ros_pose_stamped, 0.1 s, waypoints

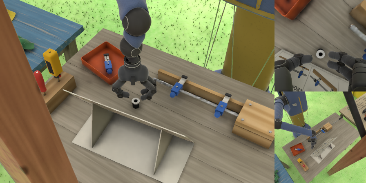R 847 -102 60, -1 0 -100, -64 77 1, 42, tips 0 -33 158, 15 32 160, -15 31 160. Camera 1431 461 1043, -47 -44 -76, -65 76 -4
pose: {position: {x: 0.8467, y: -0.1023, z: 0.0604}, orientation: {x: 0.342, y: -0.940, z: -0.003, w: 0.002}}
gripper: {position: 0.0421}
thumb: {thumb_x: 0.0000, thumb_y: -0.0330, thumb_z: 0.1584}
index: {index_x: 0.0152, index_y: 0.0318, index_z: 0.1602}
middle: {middle_x: -0.0152, middle_y: 0.0313, middle_z: 0.1600}

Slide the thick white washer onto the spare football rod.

pose: {position: {x: 0.8470, y: -0.1017, z: 0.0568}, orientation: {x: 0.342, y: -0.940, z: -0.003, w: 0.001}}
gripper: {position: 0.0418}
thumb: {thumb_x: 0.0000, thumb_y: -0.0329, thumb_z: 0.1579}
index: {index_x: 0.0152, index_y: 0.0320, index_z: 0.1597}
middle: {middle_x: -0.0152, middle_y: 0.0315, middle_z: 0.1599}
